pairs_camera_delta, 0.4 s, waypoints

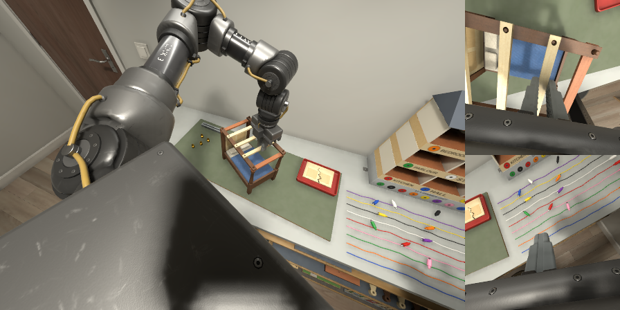R 538 263 348, 37 14 92, 76 53 -39, 0. L 113 -34 641, 0 60 80, 52 68 -51, 13. Base. Head 46 53. Camera 1532, 0 -60 -80

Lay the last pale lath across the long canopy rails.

R: position x=+0 y=+0 z=+0 grip=+1 | L: position x=+0 y=+0 z=+1 grip=+17 | base forward=+0 left=+0 turn_left=+0.0
